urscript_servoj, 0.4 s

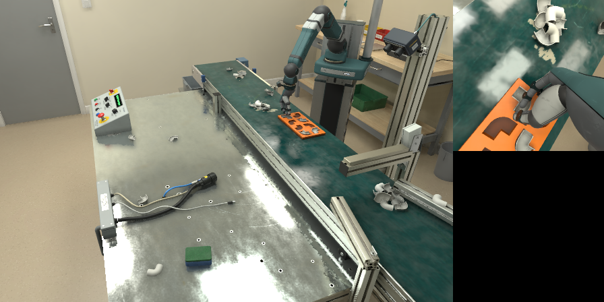R joints 12 46 92 43 121, 618 -94 936, 40 44 -80, -54 -59 -60, 3, tips 18 24 125, 22 44 119, 5 40 64. Torso joints 714. Base. Camera 2286 436 1774, -74 -41 -53, -48 88 0
servoj([0.2054, 0.7986, 1.6035, 0.7425, 2.1066])
rq_move(247)
set_thumb([0.018, 0.024, 0.125])
set_index([0.022, 0.044, 0.119])
set_middle([0.005, 0.040, 0.064])
set_torso([0.714])
set_base([0.000, 0.000, 0.0000])

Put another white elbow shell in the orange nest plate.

servoj([0.2033, 0.8357, 1.5842, 0.7256, 2.1098])
rq_move(246)
set_thumb([0.019, 0.024, 0.125])
